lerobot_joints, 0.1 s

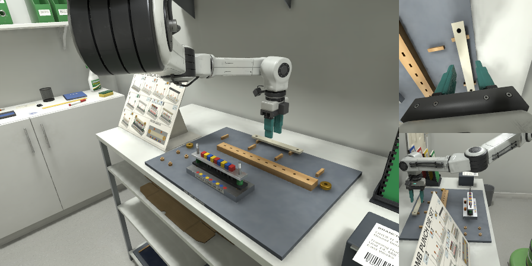R joints -50 75 91 66 -77 -83 74, 892 128 70, 0 0 -100, 100 -1 0, 44. Torso joints 484. Base. Camera 169 -333 443, 58 71 -40, 75 -66 -7
{"j1.pos": -49.9, "j2.pos": 74.7, "j3.pos": 91.4, "j4.pos": 65.6, "j5.pos": -76.6, "j6.pos": -82.5, "j7.pos": 73.5, "grip.pos": 47, "t1.pos": 484.3, "forward.pos": 0.0, "left.pos": 0.0, "turn_left.pos": 0.0}

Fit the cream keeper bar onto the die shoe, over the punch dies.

{"j1.pos": -49.8, "j2.pos": 74.5, "j3.pos": 91.5, "j4.pos": 65.7, "j5.pos": -76.4, "j6.pos": -82.4, "j7.pos": 73.3, "grip.pos": 47, "t1.pos": 484.2, "forward.pos": 0.0, "left.pos": 0.0, "turn_left.pos": 0.0}
